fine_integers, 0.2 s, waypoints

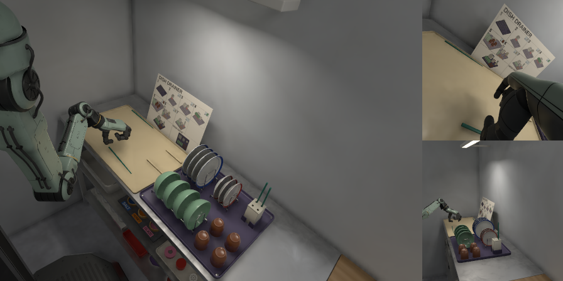R 454 318 865, 10 -5 -99, 99 -10 11, 31, tips 22 23 131, 21 92 135, 8 53 89, -14 48 80. Base. Camera 60 -622 1729, 59 51 -63, 74 -65 16
45404,31763,86497,22571,20292,614,3051,2202,2287,13055,2092,9244,13531,828,5250,8947,-1376,4840,7990,0,0,0

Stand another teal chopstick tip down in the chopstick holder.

43993,31670,85497,22740,20121,122,1393,2227,3290,12893,2302,7787,13036,825,5216,8878,-1376,4839,8000,1,-3,5
